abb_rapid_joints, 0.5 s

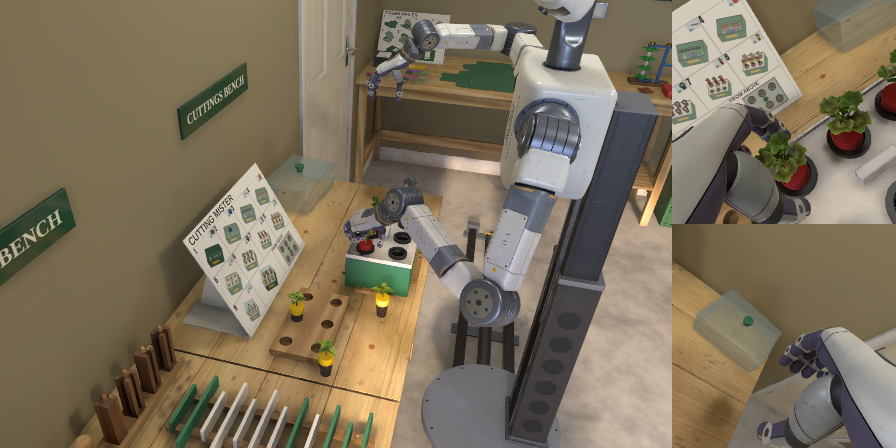R joints 101 85 -95 119 -108 64 -141, 500 -383 1181, 0 0 -100, 100 0 0, 65, tips 15 7 125, 21 87 125, 4 87 125, -12 88 122, -27 88 109. L joints 8 29 -36 121 15 -68 42, 447 79 941, 0 -24 -97, -98 18 -5, 65, tips 14 -7 124, 24 -87 126, 6 -87 125, -10 -41 64, -21 -39 58. Torso joints 841. Base. Camera 227 1280 1771, 21 -81 -54, -96 -26 2
T_ROB_R: MoveAbsJ [101.3,84.7,-95.5,118.9,-108.4,64.4,-141.5], vmax, fine, tool0;
T_ROB_R: g_MoveTo 65.1;
T_ROB_R: Set_thumb [14.5,7.0,124.8];
T_ROB_R: Set_index [21.0,86.9,125.2];
T_ROB_R: Set_middle [4.1,87.4,125.4];
T_ROB_R: Set_ring [-12.4,87.9,121.7];
T_ROB_R: Set_little [-27.3,88.3,109.5];
T_ROB_L: MoveAbsJ [7.6,28.9,-36.4,121.2,15.1,-68.0,41.6], vmax, fine, tool0;
T_ROB_L: g_MoveTo 64.8;
T_ROB_L: Set_thumb [14.5,-7.0,124.4];
T_ROB_L: Set_index [24.3,-86.7,125.7];
T_ROB_L: Set_middle [6.0,-87.0,125.5];
T_ROB_L: Set_ring [-9.7,-41.5,64.4];
T_ROB_L: Set_little [-21.3,-39.1,57.8];
Set_torso [840.6];
Set_base [0.0,0.0,0.0];

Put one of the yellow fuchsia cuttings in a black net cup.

T_ROB_R: MoveAbsJ [101.2,84.7,-95.6,118.9,-108.5,64.3,-141.4], vmax, fine, tool0;
T_ROB_R: Set_thumb [14.6,6.7,124.8];
T_ROB_R: Set_middle [4.0,87.5,125.4];
T_ROB_R: Set_ring [-12.5,87.7,121.7];
T_ROB_R: Set_little [-27.7,90.0,109.4];
T_ROB_L: MoveAbsJ [12.0,30.5,-34.9,127.7,20.1,-76.2,42.4], vmax, fine, tool0;
T_ROB_L: g_MoveTo 65.3;
T_ROB_L: Set_thumb [14.5,-7.1,124.4];
T_ROB_L: Set_index [24.2,-86.5,125.7];
T_ROB_L: Set_middle [6.0,-86.9,125.5];
T_ROB_L: Set_ring [-9.8,-40.5,65.3];
T_ROB_L: Set_little [-21.1,-39.1,58.8];
Set_torso [841.6];
Set_base [0.0,-0.1,0.0];
